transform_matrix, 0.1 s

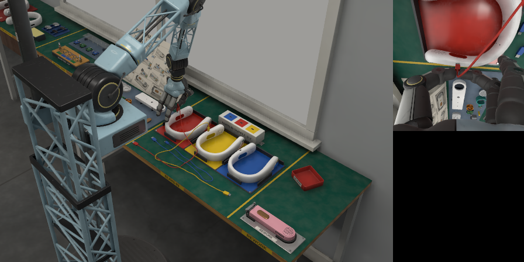R 640 266 82, 3 7 -100, -100 -5 -3, 4, tips 0 -17 159, 30 96 176, 0 11 160, -30 94 176. Base. Camera -637 -1230 1489, 54 57 -62, 73 -68 0
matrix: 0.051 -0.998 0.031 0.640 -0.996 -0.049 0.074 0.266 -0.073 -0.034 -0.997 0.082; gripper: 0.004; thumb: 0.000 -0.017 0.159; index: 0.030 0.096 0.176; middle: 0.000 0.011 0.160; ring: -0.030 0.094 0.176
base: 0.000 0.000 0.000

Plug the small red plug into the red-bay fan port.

matrix: 0.051 -0.998 0.031 0.640 -0.996 -0.048 0.074 0.266 -0.073 -0.035 -0.997 0.081; gripper: 0.000; thumb: 0.000 -0.008 0.153; middle: 0.000 -0.002 0.152; ring: -0.030 0.094 0.177
